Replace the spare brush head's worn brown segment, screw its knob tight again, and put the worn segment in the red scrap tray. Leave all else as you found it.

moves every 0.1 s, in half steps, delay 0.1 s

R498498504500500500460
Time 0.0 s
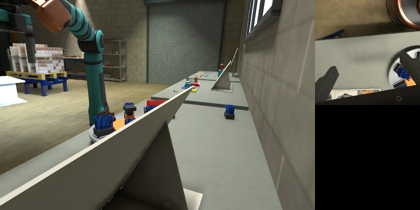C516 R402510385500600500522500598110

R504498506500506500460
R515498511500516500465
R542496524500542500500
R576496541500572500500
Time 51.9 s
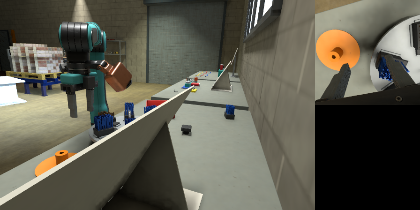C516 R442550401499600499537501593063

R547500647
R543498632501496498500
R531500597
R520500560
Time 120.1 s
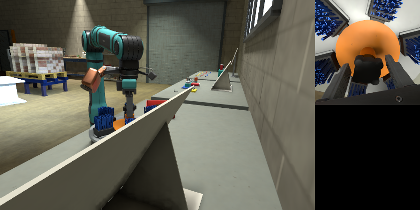C516 R475556421499600501523501403062

R499496502499368497500
R498496504499370497500
R496498503500370500500
R496498503500370500500
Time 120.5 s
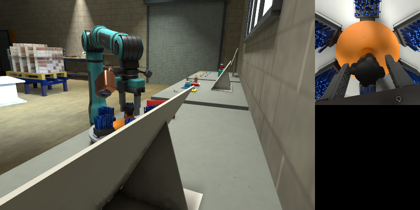C516 R475556421500600500579500439062

R499498502500368500500
R499498502499368497500
R499498502499368497500
R496498503501370498500
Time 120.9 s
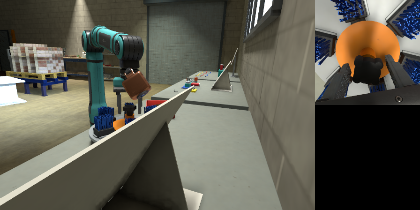C516 R475556421499600500598501521062

R499496502500370500500
R499498502500372500500
R499498502501388498500
R496498503501412498500
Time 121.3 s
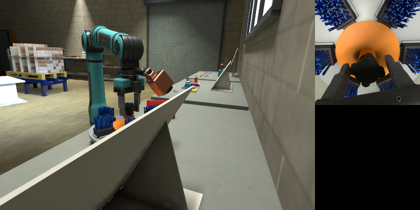C516 R475556421499600500555501583062

R497498501501446498500
R499496502
hold
R499498502500500500465
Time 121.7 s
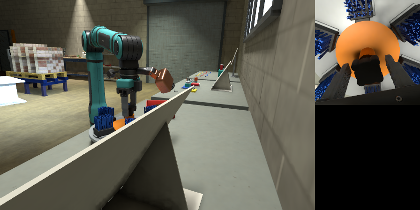C516 R475556421500600500526500596062

hold
hold
hold
hold
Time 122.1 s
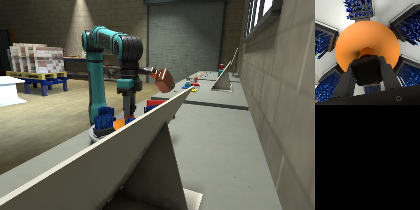C516 R475556421500600500527500596038

hold
R496496503500546500500
R496498503500592500500
R496498503500630500500
R496498503500640500500
R496498503500642500500
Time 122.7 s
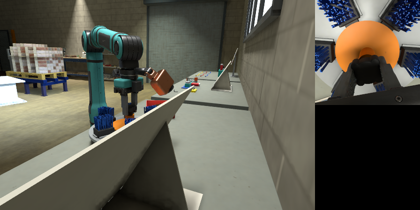C516 R475556421500600500555500584038

R496498503500642500500
R496498503500642500500
R496498503500642500500
R496498503500642500500
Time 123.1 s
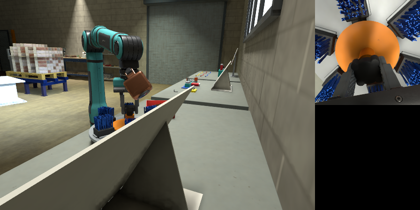C516 R475556421500600500599500516038

R496496503500640500500
R496496503500628500500
R496496503500614500500
R496496503500596500500
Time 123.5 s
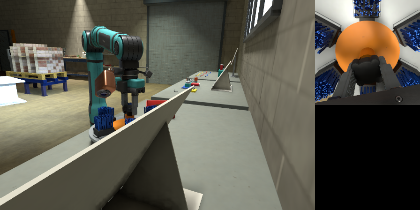C516 R475556421500600500573500431038

R496496503500580500500
R496496503500560500500
R496496503502544501500
hold
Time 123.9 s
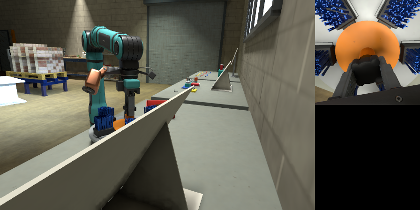C516 R475556421500600500533500406038

R496496503502516501500
hold
R496496503500508500500
hold
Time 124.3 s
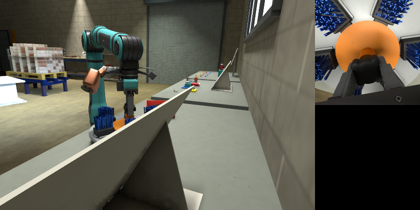C516 R475556421500600500525500403038

hold
hold
R499498502500500500500
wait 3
R499498502500500500526
hold
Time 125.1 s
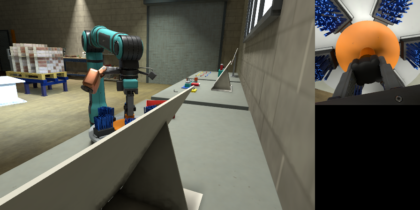C516 R475556421500600500524500403038

hold
hold
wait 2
R496482503500506500500
R496464503
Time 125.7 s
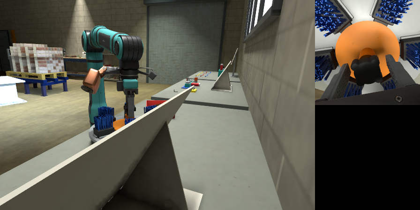C516 R476556421500600500524500403064

R496432503
R499404502
R499382502
R499374502
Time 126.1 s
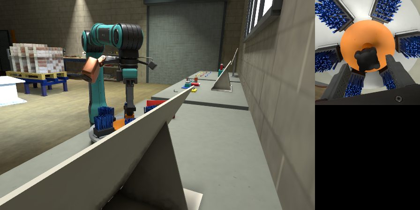C516 R475545421500600500522500402064

R499382502
R499400502
R498434504
hold
